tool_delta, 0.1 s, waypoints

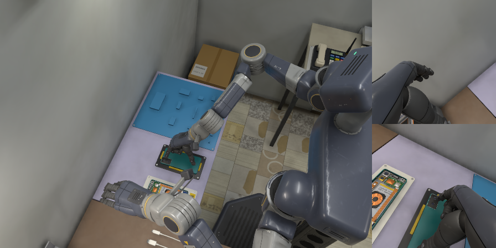R 21 1160 592, 4 95 -30, -94 14 31, 67, tips 15 -8 124, 15 105 124, 6 43 74, -10 40 66, -21 39 59. L -119 871 319, -23 97 12, 85 26 -46, 96, tips 15 12 123, 21 -106 124, 4 -106 125, -12 -107 122, -28 -104 102. Base. Camera 2029, 3 84 55, 100 -4 0

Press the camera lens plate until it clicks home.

R466446446491500498504t500496499i500501500m500500500r500500500l500500500 L500500500500499500500 B500500500
